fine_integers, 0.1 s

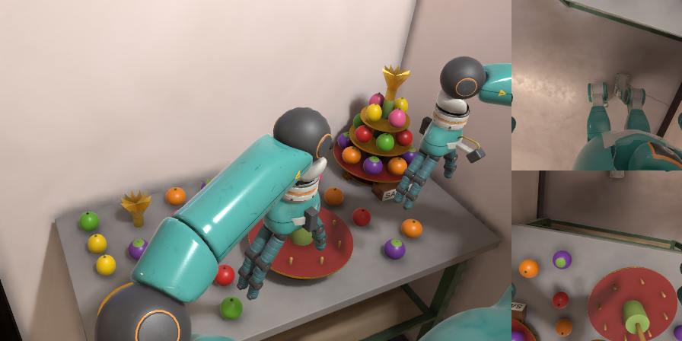R 361 -255 332, 0 0 -100, 0 100 0, 126, tips 0 -75 146, 12 74 147, -12 74 147. L 353 130 366, 0 0 -100, 0 -100 0, 126, tips 0 75 145, 12 -74 147, -12 -74 147. Base. Camera -23 539 967, 59 -53 -61, -63 -77 6
36100,-25519,33181,-26,-31399,-16,12610,0,-7487,14559,1151,7362,14675,-1152,7362,14675,35276,12989,36581,31406,7,-64,12610,0,7514,14544,1151,-7404,14655,-1151,-7404,14655,0,0,0

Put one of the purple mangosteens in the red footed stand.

35729,-25610,33287,-22,-31422,-12,12610,0,-7487,14559,1152,7361,14675,-1151,7361,14675,34879,12885,36727,31411,-2,2,12610,0,7514,14544,1151,-7404,14655,-1152,-7404,14655,1441,444,-270
